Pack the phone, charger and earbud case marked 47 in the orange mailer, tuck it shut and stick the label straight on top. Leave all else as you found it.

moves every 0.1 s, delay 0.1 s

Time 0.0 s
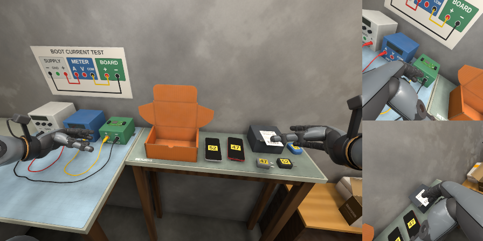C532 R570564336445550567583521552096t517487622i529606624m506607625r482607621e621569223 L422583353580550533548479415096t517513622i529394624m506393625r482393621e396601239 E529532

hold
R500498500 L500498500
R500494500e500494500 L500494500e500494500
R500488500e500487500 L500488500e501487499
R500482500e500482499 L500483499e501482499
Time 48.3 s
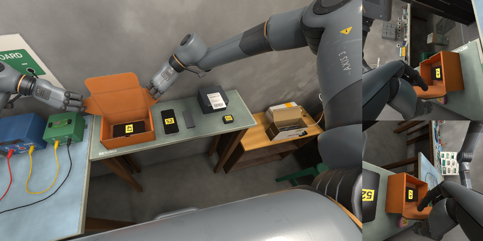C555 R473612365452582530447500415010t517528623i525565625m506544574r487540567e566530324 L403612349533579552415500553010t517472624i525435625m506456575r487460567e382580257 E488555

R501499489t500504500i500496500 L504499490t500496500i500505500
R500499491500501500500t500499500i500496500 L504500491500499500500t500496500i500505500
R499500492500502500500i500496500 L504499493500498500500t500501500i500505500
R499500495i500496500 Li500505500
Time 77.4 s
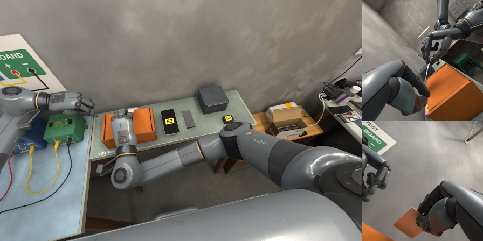C555 R444617338483542589494409542000t517540622i524552624m506552624r486543556e540600305 L412621345547586516414550485000t513458621i524450625m506456569r487459561e386589254 E488555

R502521493t501506498i500495498m500496498 L503500501
R502518492t500502499i500498499m500499499 L514504504
R501515494t500499500i500501500m500501500 L525508507
R501509498t500499500i500502500m500502500 L527508507500501500500
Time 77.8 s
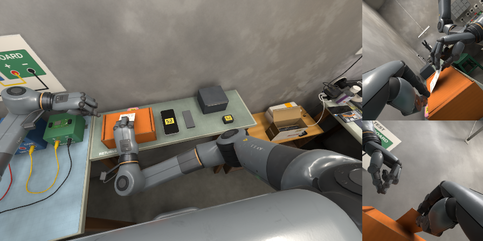C555 R443625335482542589494409542000t517539622i524553624m506553624r486543556e538603301 L415623346547586516414550485000t513458621i524450625m506456569r487459561e386590254 E488555

Rt500498500i500502500m500502500 L523507507
Rt500497500i500503500m500503500 L514504504
R500500499t500493500i501507500m500507500r500499502 L504501500
R499500499t500491501i501508501m500508501r500498505
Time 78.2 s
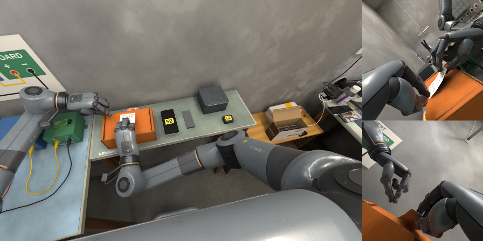C555 R443627335482542589494409542005t517535622i524557624m506557624r486543557e538604300 L423625348547587516414550486000t513458621i524450625m506456569r487459561e389592256 E488555

Rt500490502r500497506
Rt500492501i500503500r500498506 L500500500
Rt500494501r500499505
Ri500501500m500501500r500500504
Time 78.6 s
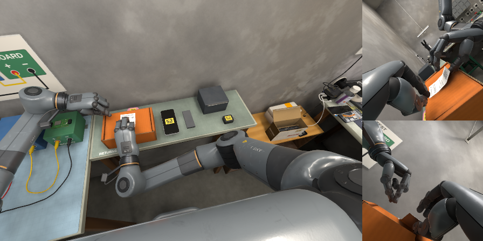C555 R443627335482542589494409542021t517526624i525563625m506563625r487540563e538604300 L423625348548587516414550486000t513458621i524450625m506456569r487459561e389592256 E488555

hold
Rt499500500 L501500500
Rt500502500
R501500500 L508501501
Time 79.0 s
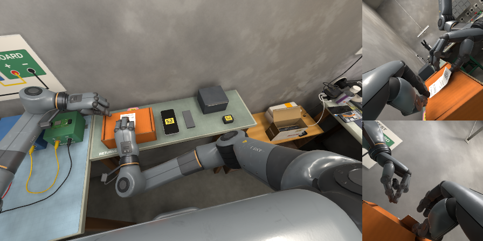C555 R443627335482542589494409542024t517523624i525564625m506563625r487540566e538604300 L423625348548586516414550486000t513458621i524450625m506456569r487459561e389592256 E488555

Rt500503500 L519503501
Rt500502499 L529505501
Rt500502499 L534505501
Rt499502499 L531506501e510511501
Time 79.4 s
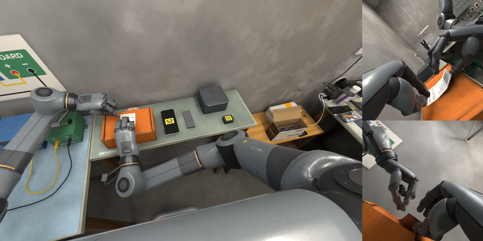C555 R444627335482542589494409542020t517527624i525564625m506563625r487540566e538604300 L432627349547587516414550486000t513458621i524450625m506456569r487459561e390594256 E488555

L523509501
Rt499501500 L514511501
L506512500
L501510499
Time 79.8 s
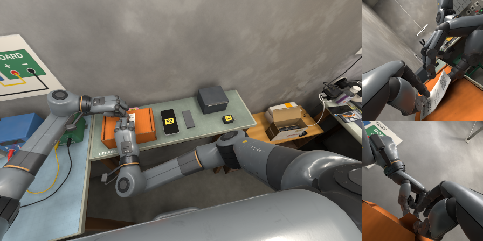C555 R443627335482542589494409542019t517528623i525564625m506563625r487540566e538604300 L441631349548587516414550486000t514458621i524450625m506456569r487459561e394597256 E488555

L500507499t501499500i500503499r500500501
R500500501 Lt502495498i499510496r500499500
Rt499500501 Lt503492497i499514494m500500498r500499498
Rt500499501 Lt502493497i499512494m500500497
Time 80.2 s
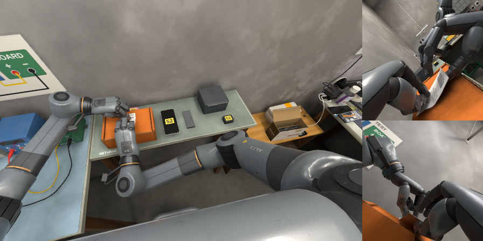C555 R444627335482542589494409542019t516528623i525564625m506563625r487540566e538604300 L441632349548586516414550486000t513454619i524451624m506456569r487458561e394598257 E488555

Lt503496499i499510495r500499497
Lt503501501i500505498r500500499
Li500503499m500500501r500501501
Rt500500499 Lt504500502m500500502r500501503
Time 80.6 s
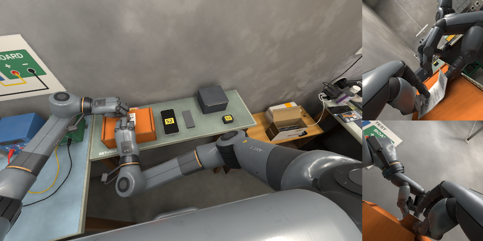C555 R443627335482542589494409542020t516527624i525564625m506563625r487540566e538604300 L441632349548586516414550486000t513454619i524451624m506456566r487458558e394598257 E488555

Li500507498m500500503
R501500500 Li500506498
R501500498 Lt504499501i499508497m500500501
R501500497t500501500e499499502 Lt504498500i499509496m500500499
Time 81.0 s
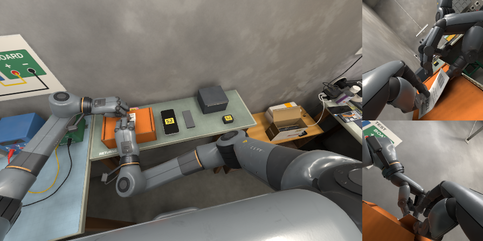C555 R444627335482542589494409542020t517527623i525564625m506563625r487540566e538604300 L441632349548586516415550486000t513453620i524450625m506456569r487459561e394598257 E488555

R501500495t500501500e499499501 Lt504497500i499510496r500500499
R501499492e500502498 Lt504496499i499511495m500500498
R502499488t500502500e502505494 Lt505496499i499512495r500500498
R503499484e504508491 Li499514494m500500498
